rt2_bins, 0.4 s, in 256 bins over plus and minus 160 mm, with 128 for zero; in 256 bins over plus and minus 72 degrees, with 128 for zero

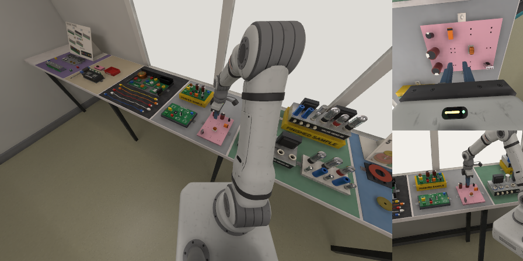R 555 24 98, 0 0 -100, -88 48 0, 23. Base. Head 0 53. Camera -2 150 682, 60 0 -80, 0 -100 0

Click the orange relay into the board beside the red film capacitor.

0 114 84 103 128 128 127 202 128 128 128 128 128
